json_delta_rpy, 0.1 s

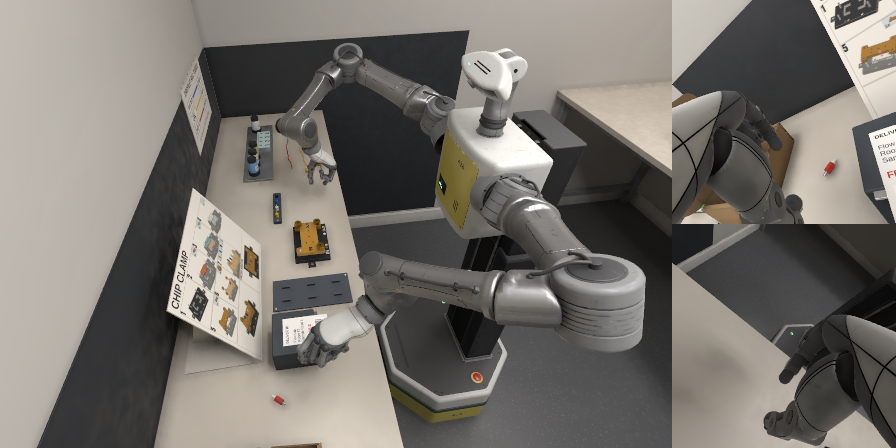R 494 -284 100, 29 -1 -96, -95 -8 -29, 21, tips 14 25 134, 17 76 135, 7 47 80, -11 44 71. L 565 419 143, 32 11 -94, -89 -32 -34, 34, tips 14 -16 125, 16 -86 127, 7 -47 80, -11 -43 71. Base. Camera 571 818 891, -9 -73 -67, -99 14 -2

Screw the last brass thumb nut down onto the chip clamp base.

{"right": {"position": {"x": -2.6, "y": -27.4, "z": -2.3}, "rotation": {"roll": -1.2, "pitch": 1.2, "yaw": 4.6}}}
